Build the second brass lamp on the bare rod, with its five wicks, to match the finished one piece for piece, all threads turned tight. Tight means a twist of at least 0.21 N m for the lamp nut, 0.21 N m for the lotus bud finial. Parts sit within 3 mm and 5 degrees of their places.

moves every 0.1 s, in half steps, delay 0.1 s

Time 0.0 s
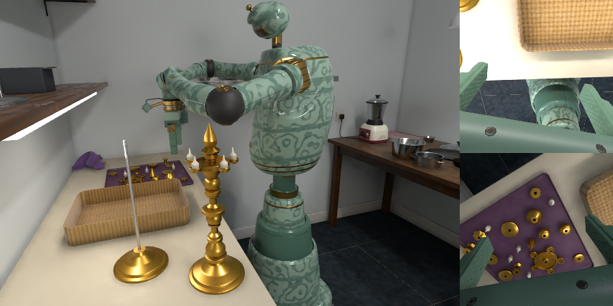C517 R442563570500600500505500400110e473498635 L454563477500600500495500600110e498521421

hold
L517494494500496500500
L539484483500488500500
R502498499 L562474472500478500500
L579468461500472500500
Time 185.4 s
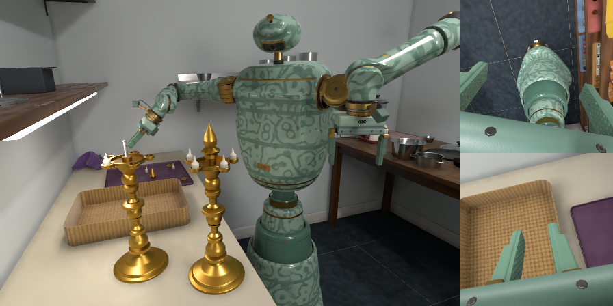C517 R398573525432570479470500596029e436523609 L582562426500600501401500511110e646480446

R488544603501512497500
R490546602500512500500e556478562
R492546603500510500500
R494546603500510500500
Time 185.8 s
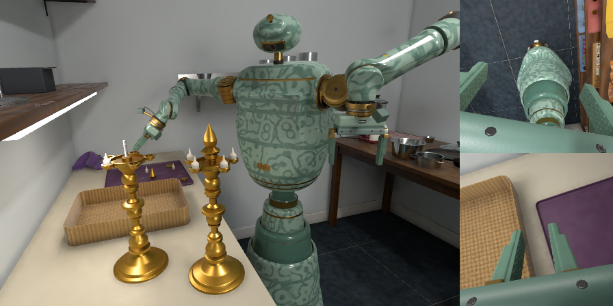C517 R396583547431571484478501598029e448518622 L582562426500600501401500511110e646481446

R494548603500510500500
R495550600500510500500
R495550600502510499500
R495552598502510499500e532492522
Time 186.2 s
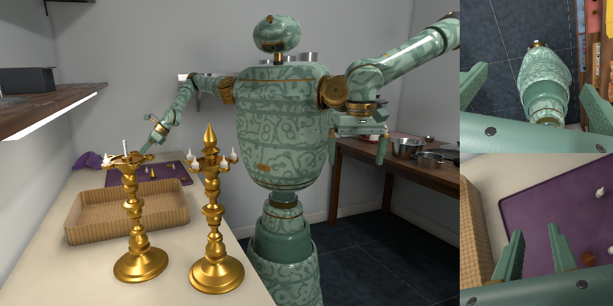C517 R394593569430571490486500599029e457513628 L582562426500600501401500511110e646481446

R496556598500510500500
R496560596500508500500
R498562591500508500500
R498556569500506500500
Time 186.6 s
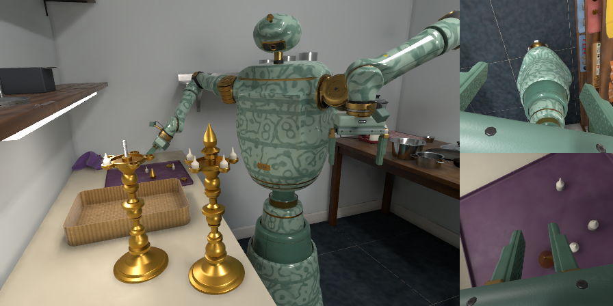C517 R393604587429571493491500600029e461514631 L582562426500600501401500511110e646480446

R498548546500504500500
R500528522
R500510506
hold
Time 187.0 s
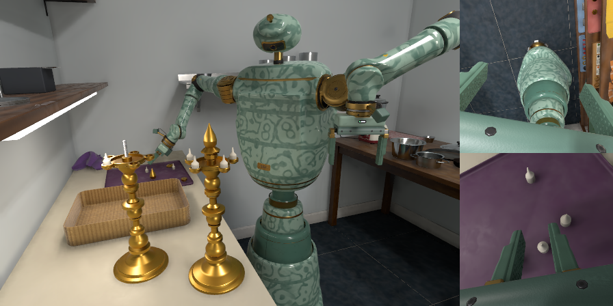C517 R393613595429570495493500600029e461516631 L582562426500600501401500511110e646480446

hold
R499518498e495516498
R497538497e478528487
R497546497500502500500e466526479
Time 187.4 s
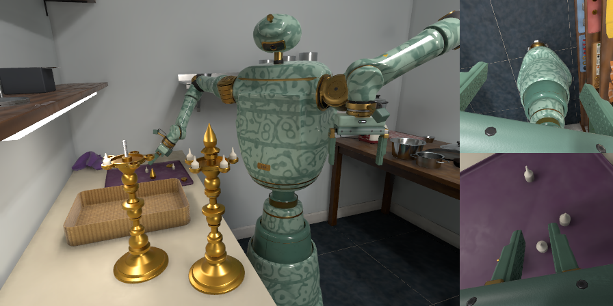C517 R393617595429570495493500600029e459519630 L582562426500600501401500511110e646480446

R500544500e460516473
R503536501e465512475
R501526502
R500514500
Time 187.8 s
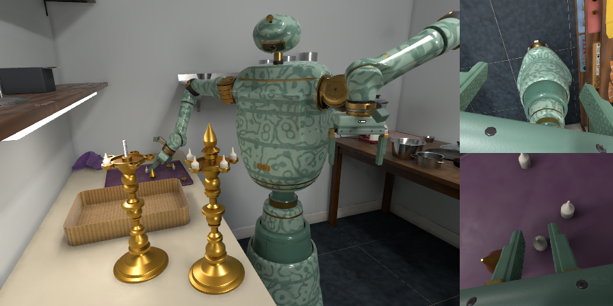C517 R393624595429570496494500600029e452522625 L582562426500600501401500511110e646480446

hold
hold
R502498499500500500497
hold
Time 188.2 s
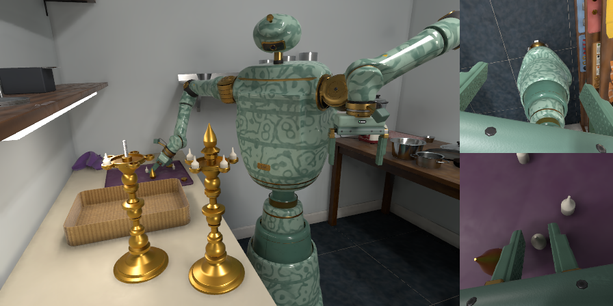C517 R393625595429570496494500600026e451522625 L582562426500600501401500511110e646480446

R500500500500500500497
hold
R500500500500500500497
hold
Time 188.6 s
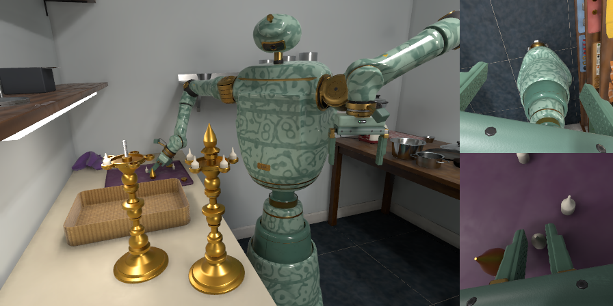C517 R393625595429570496494500600020e451523625 L582562426500600501401500511110e646480446

R500498500500500500497
hold
R501500502500500500497
hold
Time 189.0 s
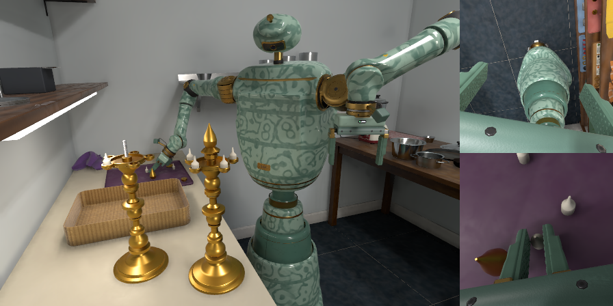C517 R393625594429570496494500600016e451522625 L582562426500600501401500511110e646480446

R500500500500500500497
hold
hold
R501474497502498499497e512480508
R502448489e521466516
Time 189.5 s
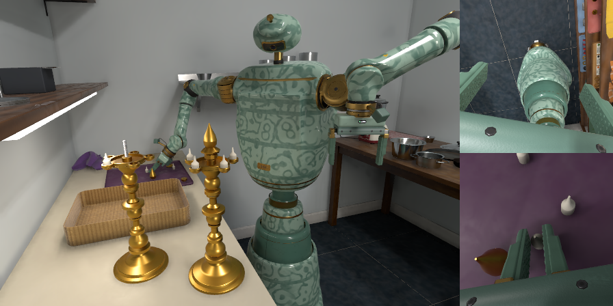C517 R393622594429571496493500600016e452521625 L582562426500600501401500511110e646480446

R504430466500496500500
R506424438498494501500
R507426418500490500500
R509436407500488500500
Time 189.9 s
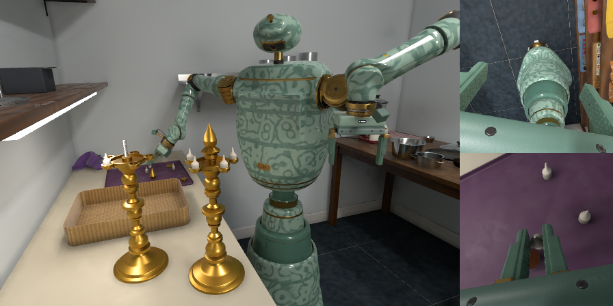C517 R394608583430571493489500599016e456514628 L582562426500600501401500511110e646480446

R509444400500488500500
R510450398500488500500
R510454396500488500500
R512456395498488501500
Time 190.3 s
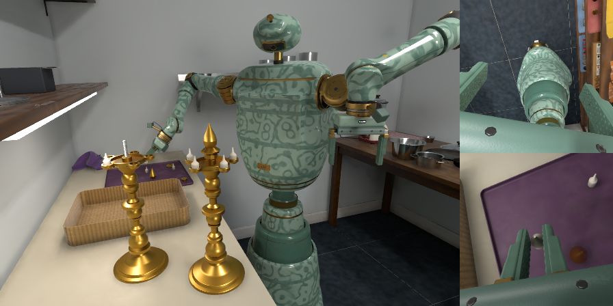C517 R396597561431571487481500598016e451515624 L582562426500600501401500511110e646480446

R512458395498488501500
R513458394500488500500
R515458394500486500500
R516460396501486502500
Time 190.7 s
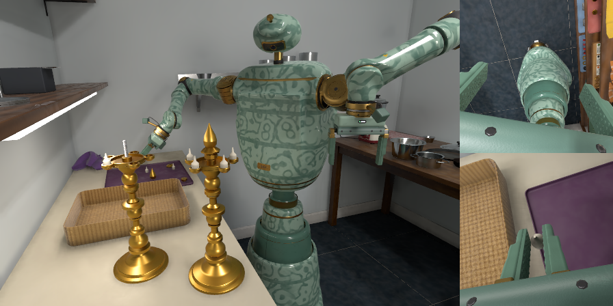C517 R399588539433571480472500596016e442521616 L582562426500600501401500511110e646480446

R520458396498486501500
R523458397498484501500
R527456398500482500500
R530456399500482500500e459516426
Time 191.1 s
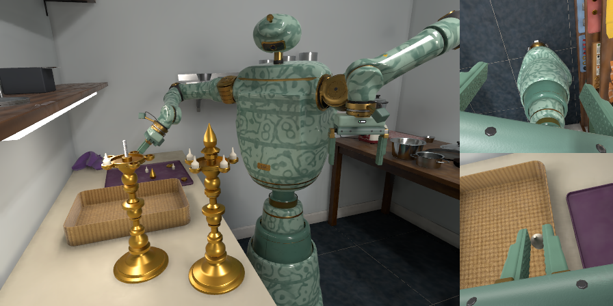C517 R404580517435571472461500592016e433527603 L582562426500600500401500511110e646480446

R533454402498482501500
R536452403498482501500
R543452405500480500500
R546450408500478500500
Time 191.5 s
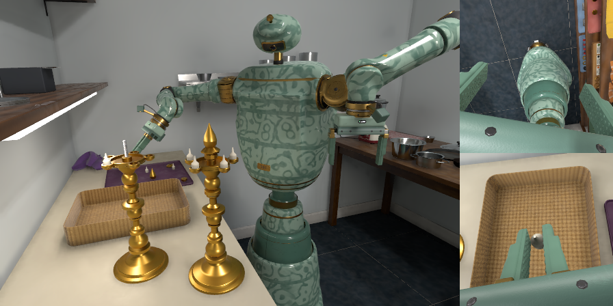C517 R413568493440571462447500585016e425529586 L582562426500600500401500511110e646480446

R551450410500476500500
R555450413498476501500
R558448416498476501500e491480420
R560448415500476500500
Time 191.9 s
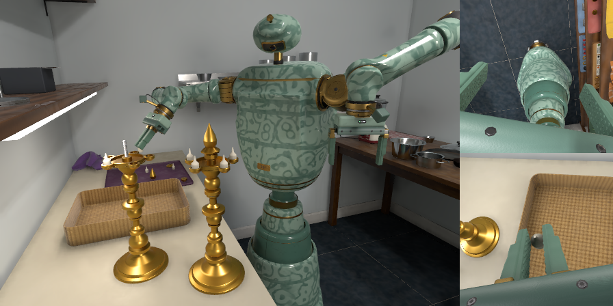C517 R423559477446571454434500576016e422527568 L582562426500600501401500511110e646480446

R560448415500476500500
R557450412499478498500
R550452411498478501500
R546452408498480501500
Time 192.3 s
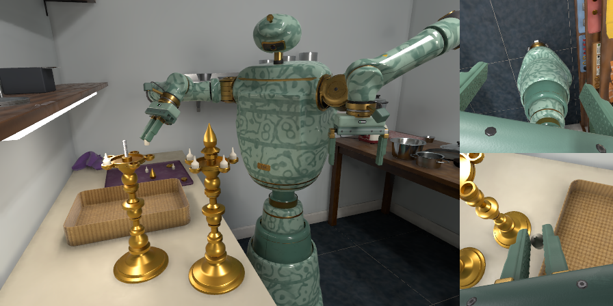C517 R435549458455571446423500564016e423522549 L582562426500600501401500511110e646480446

R538454404498482501500
R531456401499486498500
R521460398500490500500
R513464394498492501500
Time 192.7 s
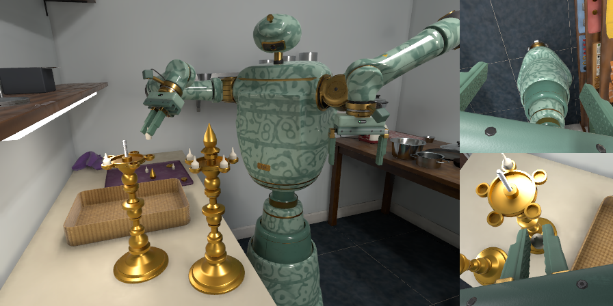C517 R441539437461571442417500555016e429517531 L582562426500600500401500511110e646480446

R504470393498494501500
R497480392
R494504395496498501500
R494528406496498501500
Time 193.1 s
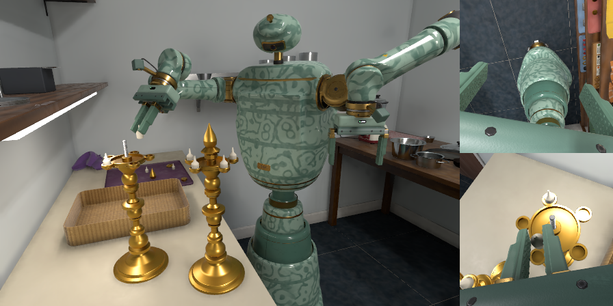C517 R442537411463571441415500553016e441516513 L582562426500600500401500511110e646480446

R496546438
R495550470
R495536491
hold
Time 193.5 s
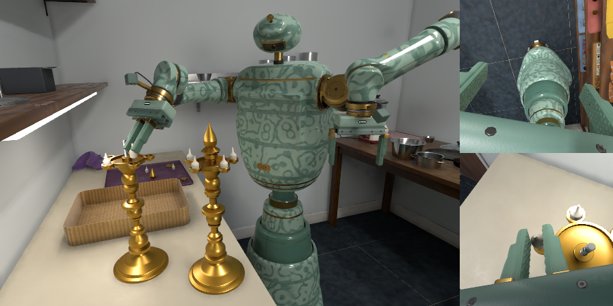C517 R441545405463571440415500552016e446521507 L582562426500600501401500511110e646480446

R499502503
hold
hold
R499508503
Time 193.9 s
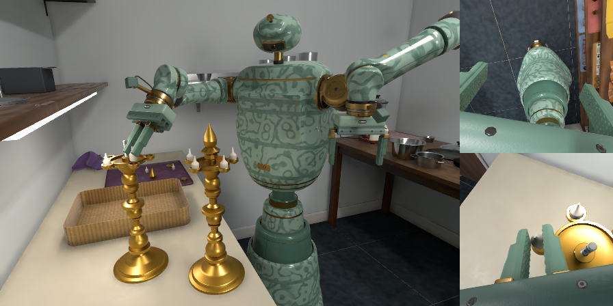C517 R441545405463571440415500552016e446521507 L582562426500600501401500511110e646480446

R500516504
R499518503
R501514502
R501508502
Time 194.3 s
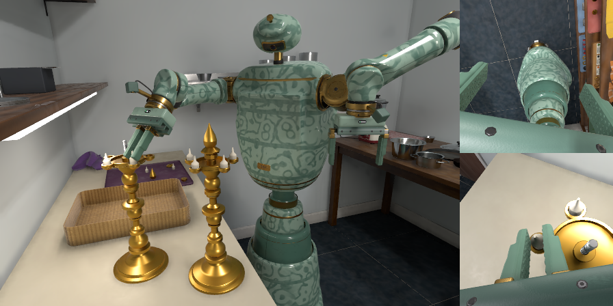C517 R441549405463570440415500552016e445523508 L582562426500600501401500511110e646480446

hold
hold
R500500500
R500500500500500500513
hold
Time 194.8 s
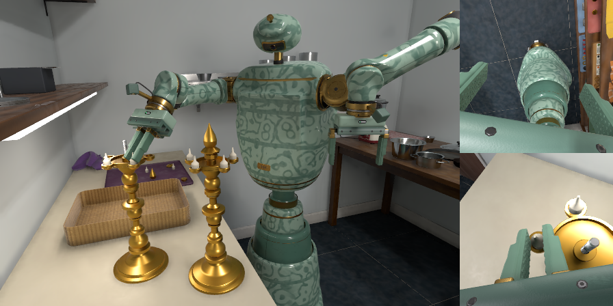C517 R441549405463570440415500552024e445523508 L582562426500600501401500511110e646480446

hold
hold
R501484502
R501458502
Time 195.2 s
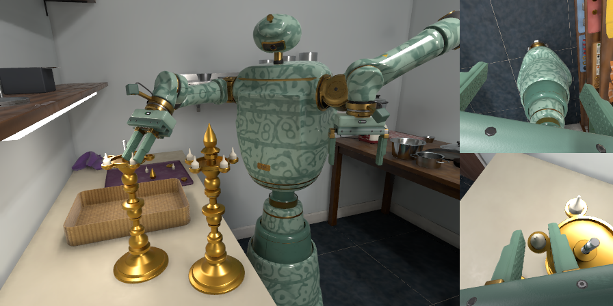C517 R441547406463570440415500552029e445523508 L582562426500600501401500511110e646480446

R495436515500502500500
R484426538500508500500
R469438565502514499500
R457462589502518499500
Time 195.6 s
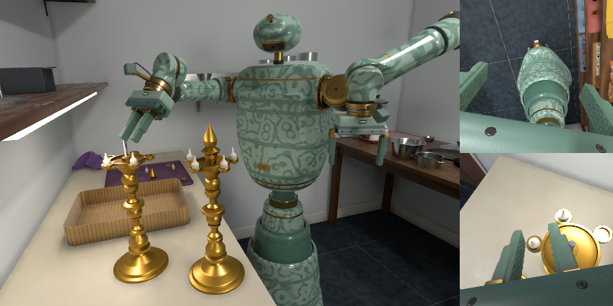C517 R438535413460571442418500557029e442516512 L582562426500600501401500511110e646480446

R451488602500520500500
R451508606500520500500e446494583
R452522604502520499500e452502582
R452530604502520499500
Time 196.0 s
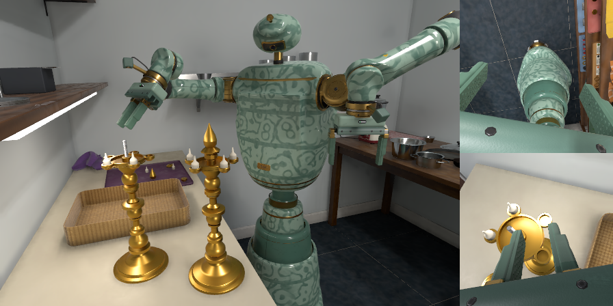C517 R428535434452570447426500568029e430515529 L582562426500600501401500511110e646480446

R453538601502518499500
R453540601502518499500
R455544601501518497500
R457546600501518497500
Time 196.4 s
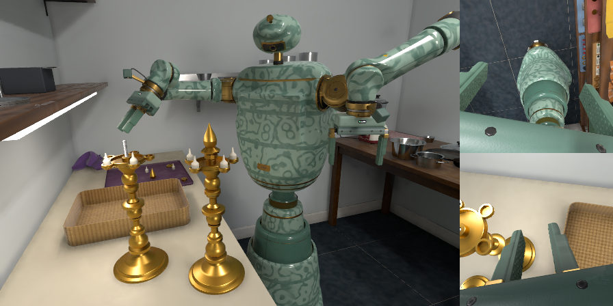C517 R418543455446570454435501576029e424519547 L582562426500600501401500511110e646480446

R456550598502518499500
R456550598502518499500
R456550598502516499500
R458550597502516499500
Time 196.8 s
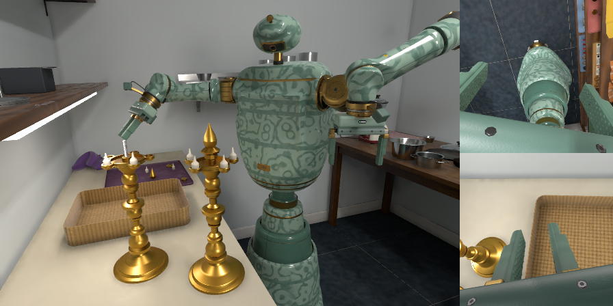C517 R408554479440570462446501584029e422524567 L582562426500600501401500511110e646480446

R457550595502516499500
R459550595502516499500
R459550595500516500500
R458548597500516500500
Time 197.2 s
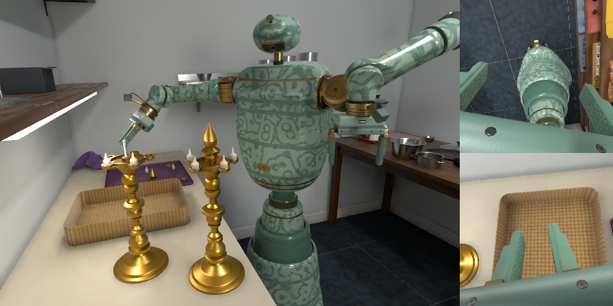C517 R400564496437571468455500589029e425527586 L582562426500600501401500511110e646480446

R458546597500516500500
R459546595500516500500
R459546595502518499500
R458546597502518499500
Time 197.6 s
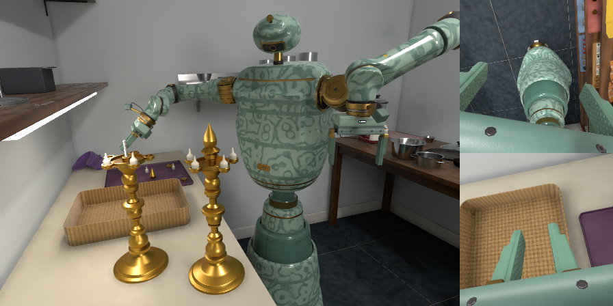C517 R391574517434571476467500594029e432526602 L582562426500600501401500511110e646480446

R458544597500516500500
R458544597500516500500
R458544599501516502500
R460544597501516502500
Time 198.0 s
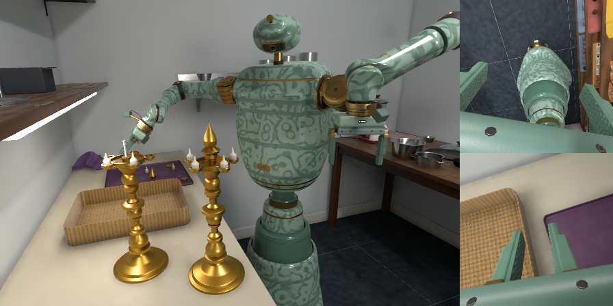C517 R382584538431571484478500598029e439523613 L582562426500600501401500511110e646480446

R458542597500518500500
R458540599500518500500
R458540599500518500500
R458540599500518500500e515496518
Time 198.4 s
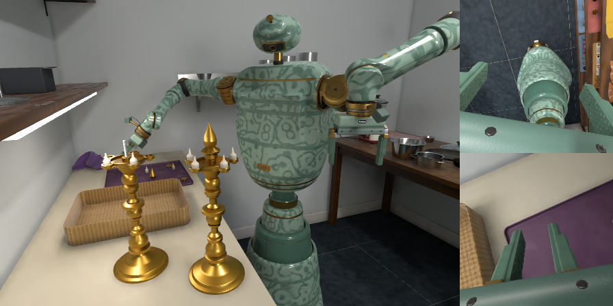C517 R373593559429571493491500600029e444520618 L582562426500600501401500511110e646480446

R458542599500516500500e511502513
R460544597500516500500
R462548596500518500500
R463552593500518500500
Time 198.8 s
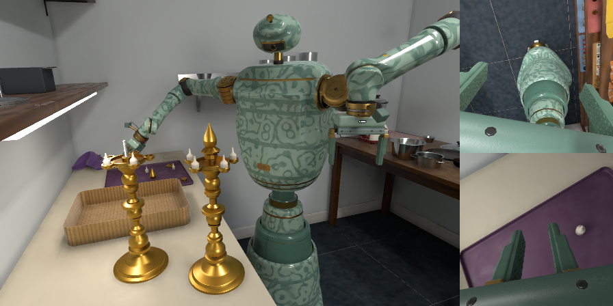C517 R364602580429571502503500600029e445520619 L582562426500600501401500511110e646480446

R468552579500514500500
R477550558502510499500
R487536533
R496516512
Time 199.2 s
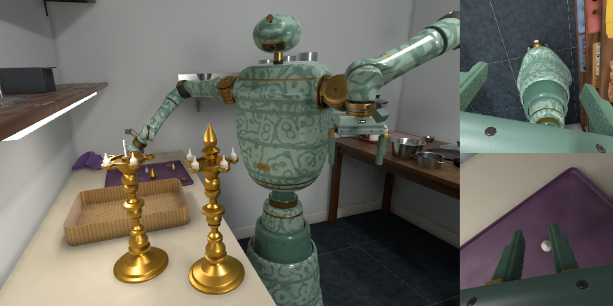C517 R359612593430571508511500599029e442523616 L582562426500600501401500511110e646480446

hold
hold
hold
R499520498
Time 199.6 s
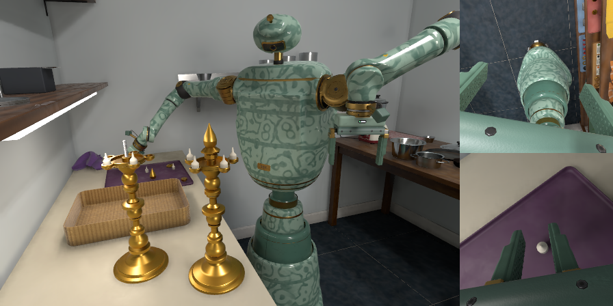C517 R359613593430571508511500599029e442523616 L582562426500600501401500511110e646480446

R499538498
R502548499
R502546499500502500500
R502536499
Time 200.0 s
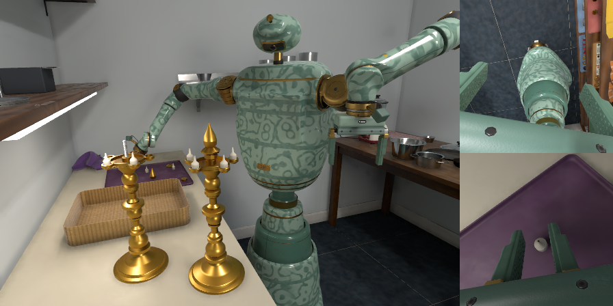C517 R359622592430571508511500599029e438528611 L582562426500600501401500511110e646480446

R502526499
hold
hold
R501500502
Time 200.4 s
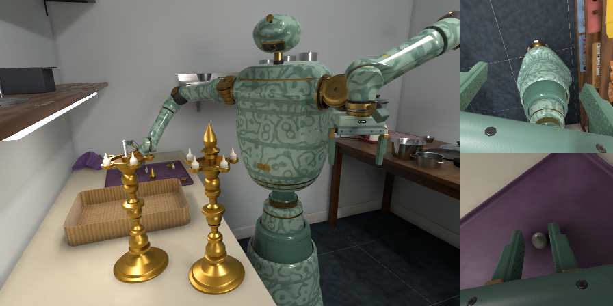C517 R359625592430571508512500599029e437530609 L582562426500600501401500511110e646480446

R501500502500500500497
hold
R500498500500500500497
R500498500500500500497
R500498500498500501497
